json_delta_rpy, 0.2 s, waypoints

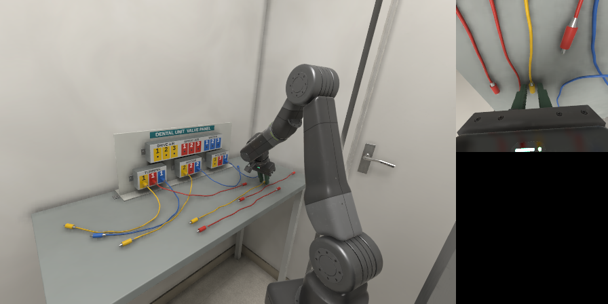R 584 -15 868, 24 -34 -91, 81 58 0, 21. Base. Camera -253 387 1298, 92 -23 -31, -22 -97 8

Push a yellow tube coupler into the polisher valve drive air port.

{"arm": {"position": {"x": 1.6, "y": -1.5, "z": -3.6}, "rotation": {"roll": 0.0, "pitch": -0.1, "yaw": 0.0}}}
